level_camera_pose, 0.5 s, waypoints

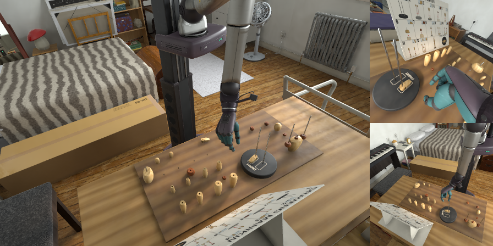R 152 645 607, 29 94 -20, -56 0 -83, 18, tips 15 24 124, 15 70 125, 6 43 74, -10 40 66, -21 39 60. Base. Camera 721, -5 64 76, 100 8 0
R538661402529594480444500417018t500500500i500500500m500500500r500500500l500500500 B500500500

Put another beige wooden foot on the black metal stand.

R533661409509594469405499470018
